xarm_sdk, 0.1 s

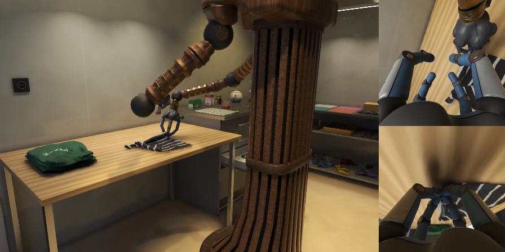R 753 -35 836, 0 34 -94, -71 66 24, 1, tips 0 -11 175, 11 0 174, 2 9 174, -10 -2 174. L 747 63 1044, 68 -31 -66, -46 -88 -6, 58, tips 0 38 179, 39 0 179, 0 -39 179, -39 0 179. Base. Camera -665 1182 1319, 68 -69 -22, -71 -70 0
right.set_servo_cartesian([753.0, -35.4, 835.8, 165.7, 14.0, -136.1])
right.set_gripper_position(3)
right.move_thumb(0.0, -10.9, 174.6)
right.move_index(11.3, 0.1, 174.2)
right.move_middle(1.7, 9.3, 173.9)
right.move_ring(-10.2, -1.8, 173.6)
left.set_servo_cartesian([747.4, 62.9, 1043.9, -175.1, -48.4, -31.3])
left.set_gripper_position(251)
left.move_thumb(0.0, 38.3, 178.6)
left.move_index(39.0, 0.0, 178.8)
left.move_middle(-0.1, -38.9, 178.6)
left.move_ring(-38.8, 0.1, 178.7)
base.move(0.0, 0.0, 0.0)

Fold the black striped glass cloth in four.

right.set_servo_cartesian([753.2, -35.6, 835.8, 165.6, 14.0, -136.1])
right.set_gripper_position(0)
right.move_thumb(0.0, 11.0, 158.2)
right.move_index(-21.4, -0.2, 147.6)
right.move_middle(0.4, -24.1, 146.0)
right.move_ring(21.5, -0.1, 146.7)
left.set_servo_cartesian([717.1, 43.6, 1008.3, -175.9, -38.9, -32.3])
left.move_thumb(0.0, 37.7, 178.6)
left.move_index(39.0, 0.0, 178.7)
left.move_middle(-0.1, -38.1, 178.6)
left.move_ring(-39.2, 0.1, 178.7)
